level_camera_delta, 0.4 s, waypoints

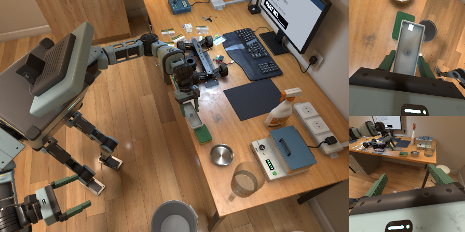R -337 775 219, 80 29 53, 59 -20 -79, 110. L 48 948 647, 16 89 -43, -93 -1 -37, 60. Camera 1797, -3 84 55, 100 3 0

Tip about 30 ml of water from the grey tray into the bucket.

R500500500 L436517428498493505496
